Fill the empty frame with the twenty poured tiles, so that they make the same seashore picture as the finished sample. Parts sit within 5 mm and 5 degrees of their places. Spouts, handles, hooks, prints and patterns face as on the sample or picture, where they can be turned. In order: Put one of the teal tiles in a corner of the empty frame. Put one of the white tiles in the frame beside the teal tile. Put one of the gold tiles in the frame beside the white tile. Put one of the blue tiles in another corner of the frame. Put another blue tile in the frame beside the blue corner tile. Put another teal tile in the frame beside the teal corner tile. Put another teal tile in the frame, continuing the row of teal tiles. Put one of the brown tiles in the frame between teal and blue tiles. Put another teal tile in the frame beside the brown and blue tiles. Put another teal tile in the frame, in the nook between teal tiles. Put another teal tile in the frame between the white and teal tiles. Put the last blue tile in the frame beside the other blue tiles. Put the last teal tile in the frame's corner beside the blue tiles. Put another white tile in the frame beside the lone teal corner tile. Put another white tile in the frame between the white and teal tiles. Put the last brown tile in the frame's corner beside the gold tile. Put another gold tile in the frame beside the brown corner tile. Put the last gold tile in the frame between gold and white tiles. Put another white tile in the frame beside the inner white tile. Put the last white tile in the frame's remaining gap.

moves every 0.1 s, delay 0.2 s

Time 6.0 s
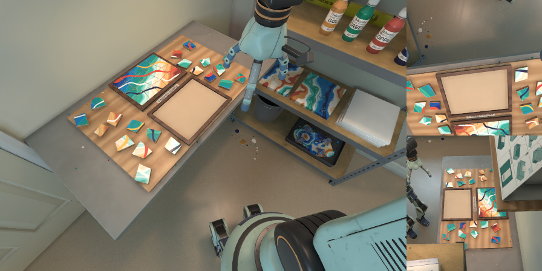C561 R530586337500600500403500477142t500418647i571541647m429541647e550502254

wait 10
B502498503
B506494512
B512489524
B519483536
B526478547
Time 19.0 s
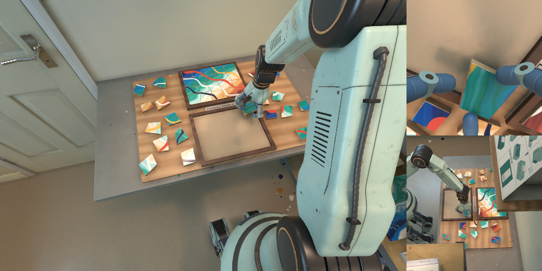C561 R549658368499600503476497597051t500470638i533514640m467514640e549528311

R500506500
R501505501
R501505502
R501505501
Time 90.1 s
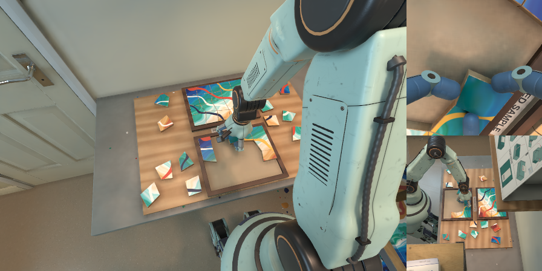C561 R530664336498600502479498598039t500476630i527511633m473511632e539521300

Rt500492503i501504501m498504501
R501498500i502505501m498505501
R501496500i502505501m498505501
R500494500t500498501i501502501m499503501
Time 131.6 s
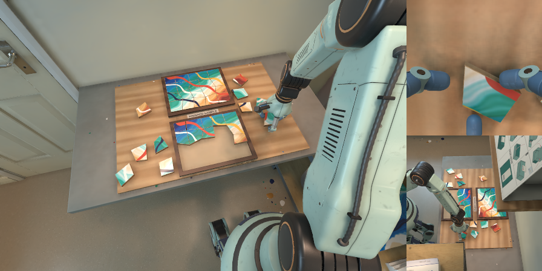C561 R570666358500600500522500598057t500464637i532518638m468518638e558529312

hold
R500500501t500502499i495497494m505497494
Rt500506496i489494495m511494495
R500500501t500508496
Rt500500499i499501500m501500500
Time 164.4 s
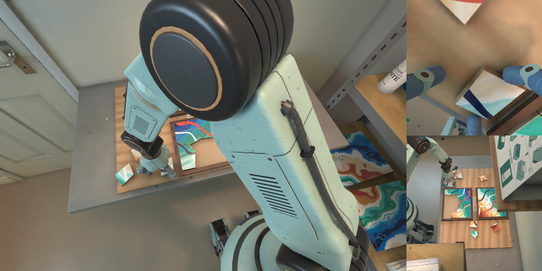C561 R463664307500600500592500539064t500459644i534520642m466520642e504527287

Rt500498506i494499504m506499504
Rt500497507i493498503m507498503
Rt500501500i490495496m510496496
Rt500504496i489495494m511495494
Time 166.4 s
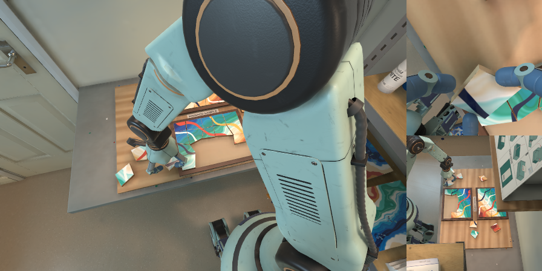C561 R472654310499600499550501586050t500471637i532514639m468514639e516518284

R523500506500451499500
R523501506500451499500
R523500506500450500500
R523500506500451500500
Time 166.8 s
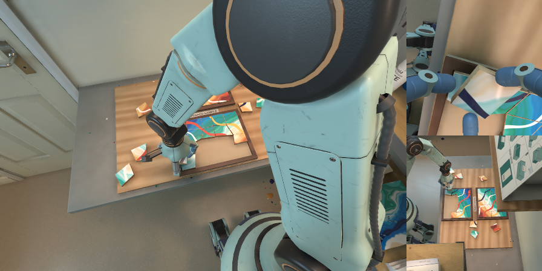C561 R481654312500600499489501599050t500471637i532514639m468514639e519517284

R523500506500452500500
R523500505500451500500
R523500505500451500500
R522502505501453500500
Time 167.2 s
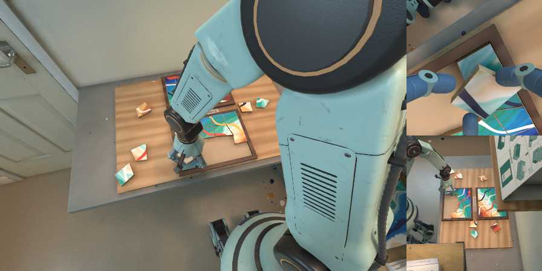C561 R491654314500600499425500567050t500471637i532514639m468514639e524515285

R519504505501458500500
R516506504500466499500
R510509503500478499500
R505509501500487500500
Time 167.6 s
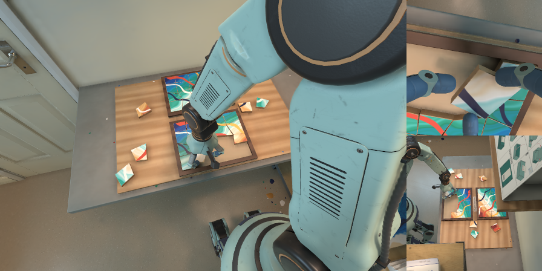C561 R501655317499600499400499497050t500471637i532514639m467514639e528515287

R502505500
hold
hold
R500500500
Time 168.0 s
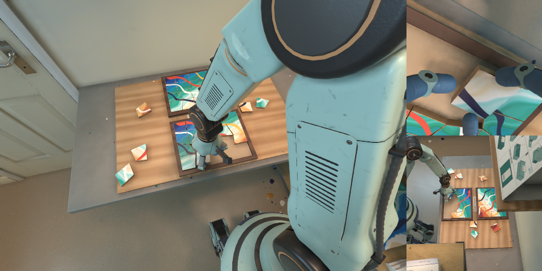C561 R504658317500600499402499481050t500471637i532514639m467513639e528516288

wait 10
R499502500
R499503500500499501500
R499505500
R500506500
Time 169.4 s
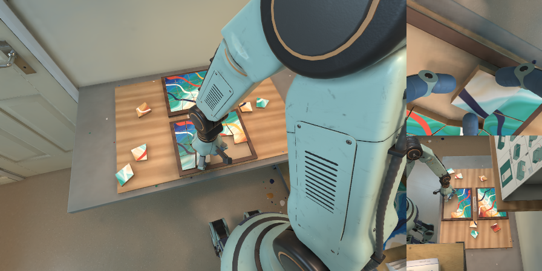C561 R503658317500600499402499481050t500471637i532514639m467514639e528516289

R499506499
R499505499
R499505499
R499505499
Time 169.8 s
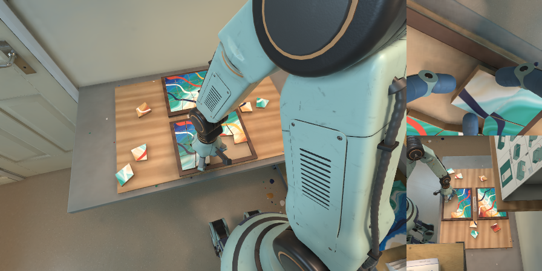C561 R503661317499600499402499480050t500471637i532514639m467513639e526518291

R500504499
hold
hold
R500500500
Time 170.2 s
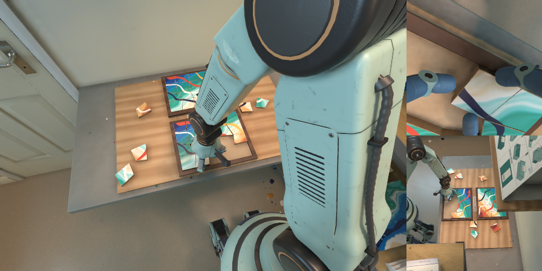C561 R503662317499600499402499480050t500471637i532514639m467513639e525519292

hold
hold
hold
hold
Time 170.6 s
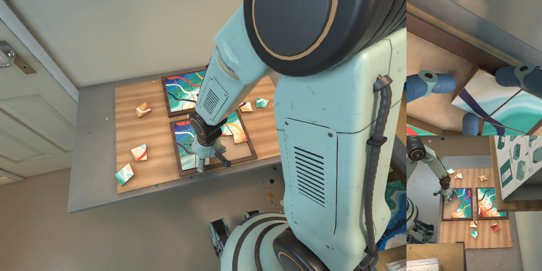C561 R503662317499600499402499480050t500471637i532514639m467514639e525519292

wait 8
R501500500i490498496m511497496
Rt500499501i492499498m508499498
R501500500t500493504i498503502m502502502
R501499500t500491505i503505504m497505504
R501498500t500490504i504506504m496506504
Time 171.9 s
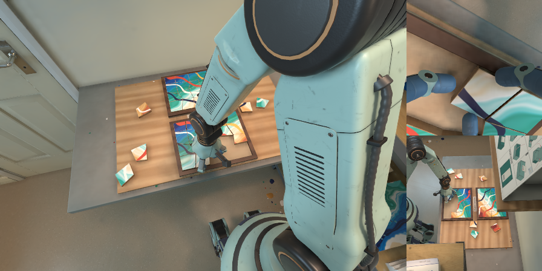C561 R503662317499600499402499480051t500469639i532514639m467513639e525519292

R500497500i504506503m496507503
R500494500t500497501i502503501m499504501
R500492500
hold
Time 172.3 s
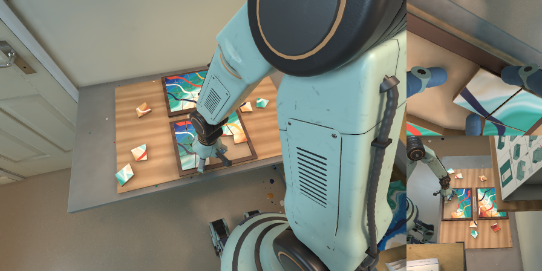C561 R503661317499600499402499480065t500460643i535520643m464520643e526518291

hold
Rm500499500
hold
R501498501t500503497i496498495m503498495
R506493506500501500500t500503499i497498500m503499500
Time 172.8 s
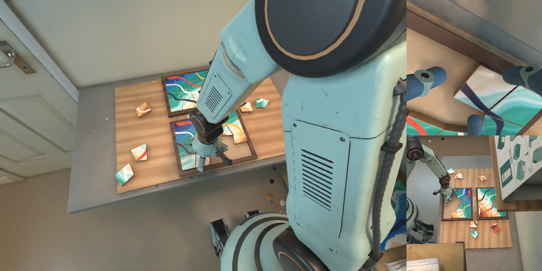C561 R503660317499600499402499480066t500459643i536521643m464521643e527517290

R513488514500503500500t500505498i493496498m507496498
R526488526500505500500t500501498i500500499m500500499
R537492537500507500500t500502499i497498498m504498498
R543497543500508499500t500504499i494497497m506497497
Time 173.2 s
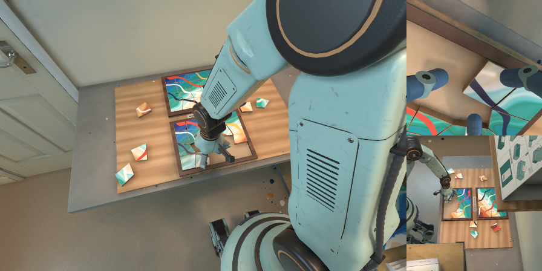C561 R506657320499600499402499482059t500462641i532519642m468519642e530515289

R547499546500508499500t500499499i502501500m498501500
R548500547500508499500t500501499i499499499m501499499
R548500548501508499500t500497499i504502500m496502500
R548500548501509499500
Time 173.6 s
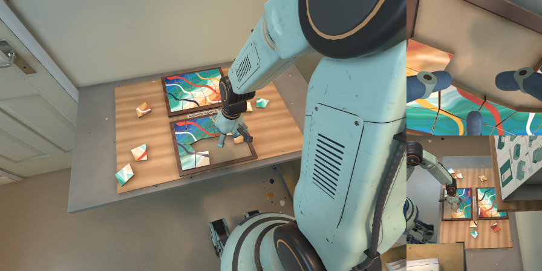C561 R524655337499600499400499493050t500466640i528516639m472516639e538517294

R548500547501509499500
R548500548501508499500
R547501547500508499500
R545505545500508499500
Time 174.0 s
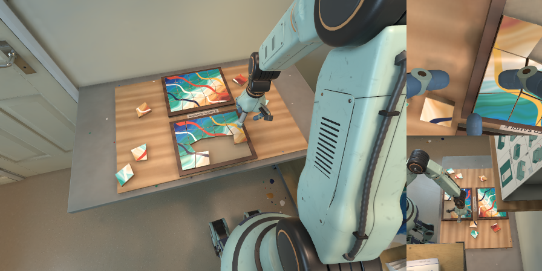C561 R545655358499600499400499506057t500463639i531518639m469518639e547523304

R542509542501508499500
R531514530501505499500
R519516518501503499500
R508511509
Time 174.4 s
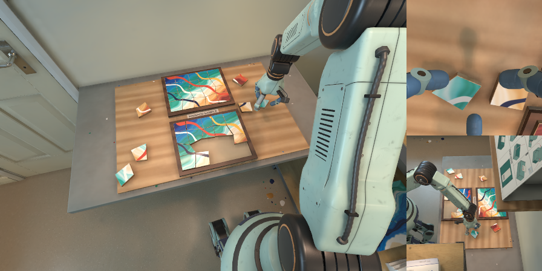C561 R564657377499600499402499518057t500463639i532518639m468518639e556533315

R502504503
hold
hold
R499504500
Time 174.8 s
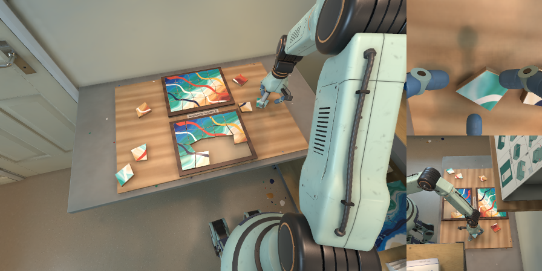C561 R569661382500600500402500520057t500463639i532518639m468518639e558538319

R499507500500501499500
R500509500
R500510500
R500507500
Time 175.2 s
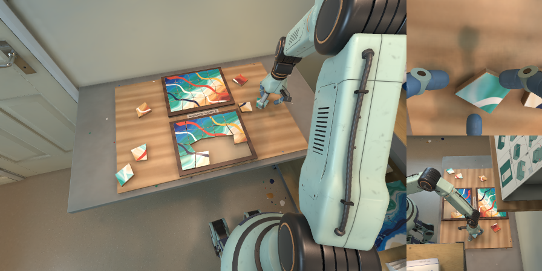C561 R569663382500600500402500521057t500463639i532518639m468518639e558539320

R500504500
hold
hold
hold
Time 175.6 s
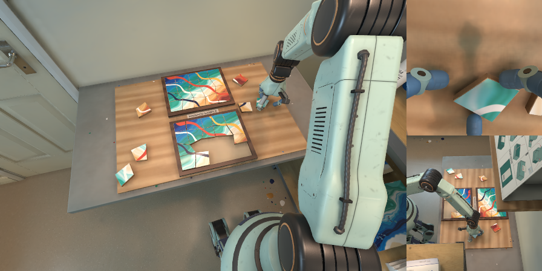C561 R569666382501600500402501521057t500463639i532518639m468518639e558541321

R499500500t500509495i491495493m509495493
Rt500505497i498499499m502499499
R499500500t500504498i496498499m504498499
Ri496499501m504499501
Rt500501500i496499500m504499500
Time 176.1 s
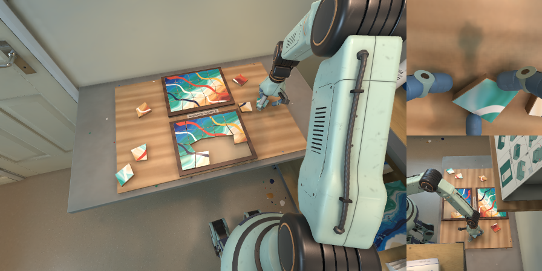C561 R569666382501600500402501521049t500469636i530516637m470516637e558541321

Ri495499499m504498499
Rt500502499i494498498m505498498
Rt500502499m506498498
Rt500502499i493497497m507497497
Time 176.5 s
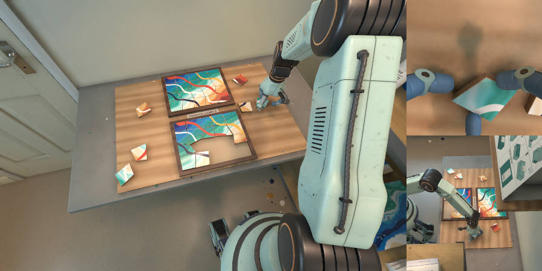C561 R569666382500600500402501521048t500470635i529515638m470515638e558541321

Rt500502499i492497497m508497497
hold
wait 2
R500496500
R499491500
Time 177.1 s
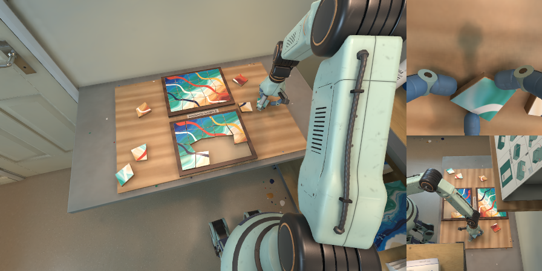C561 R569666382501600500402501521046t500472634i529514637m470514637e558541321

R494482495500502500500
R487474489500504500500
R474477479500509500500
R463487470500513500500
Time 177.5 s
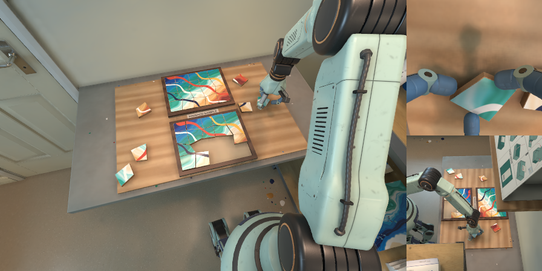C561 R567660381501600500403501523046t500472634i529514637m470514637e556535317

R455495464500515500500
R451498460500517500500
R449500459499518501500
R448501458499519501500
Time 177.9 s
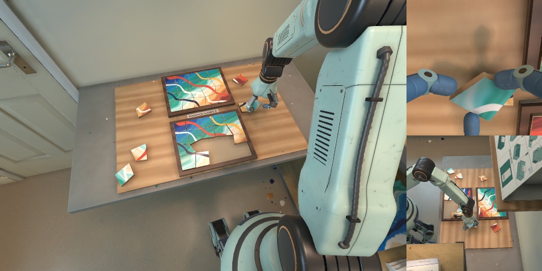C561 R550655367501600501409501542046t500472634i529514637m470514637e547525308

R448501458500518501500
R447500458500518500500
R448500459499518500500
R449502459499518501500
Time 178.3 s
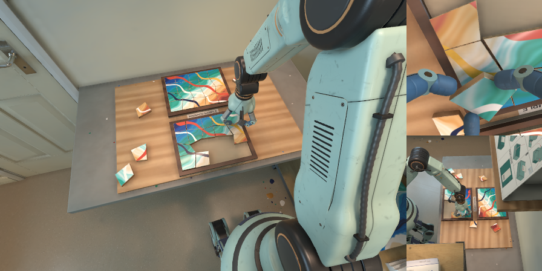C561 R528655349501600501424500565046t500472634i529514637m470514637e538520299

R452504462499517501500
R460506467499514501500
R470508476500511501500
R481510486500507501500
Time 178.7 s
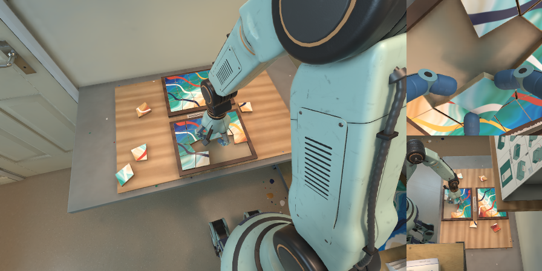C561 R509656334501600500441501580046t500472634i529514637m470514637e531518294

R491507494
hold
R500500500
hold
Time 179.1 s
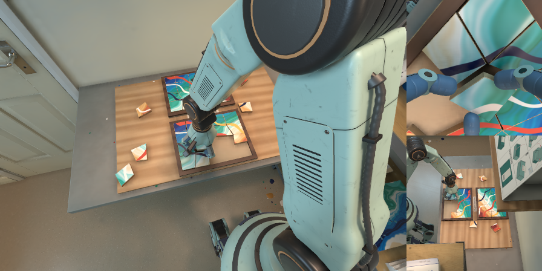C561 R500659326501600500450500587046t500472634i529514637m470514637e525519293

hold
hold
hold
hold
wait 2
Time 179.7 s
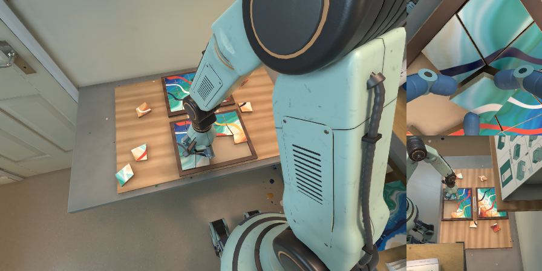C561 R500659326500600500450500586046t500472634i529514637m470514637e525519293

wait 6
R501501500
R501503499500500501500
R500505499
R499505500
R498504500
R496504499
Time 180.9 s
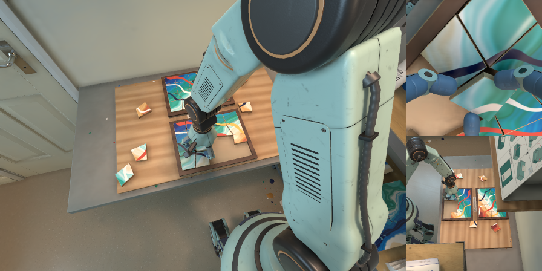C561 R500661326500600500450500586046t500472634i529514637m470514637e525520294

R496504499
R497503500
hold
hold
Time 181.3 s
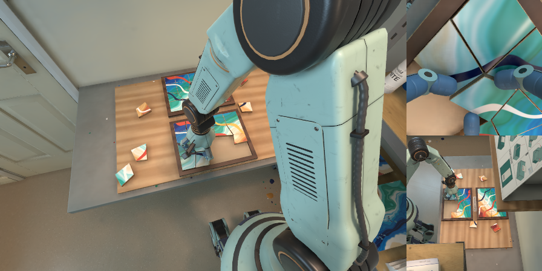C561 R498662326500600500450500586046t500472634i529514637m470514637e524521295

R500501500
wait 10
R500501499t500501499
R501501498t500498501i495500499m506500498
R501500499t500494503i499503500m502503500
